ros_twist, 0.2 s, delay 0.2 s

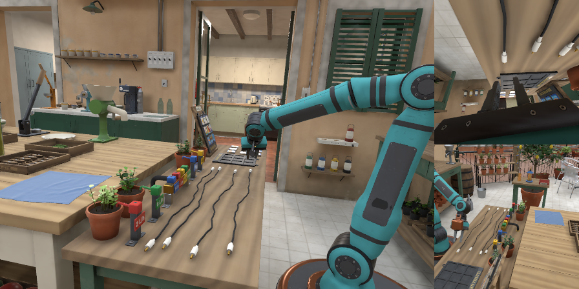R 373 -407 88, -7 -65 -76, 100 -1 -8, 28. Camera 581 793 382, -3 -98 -20, -100 2 6

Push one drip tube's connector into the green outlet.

twist: {linear: {x: 0.003, y: 0.000, z: -0.041}, angular: {x: -0.11, y: -0.07, z: -0.23}}
gripper: {position: 0.028}
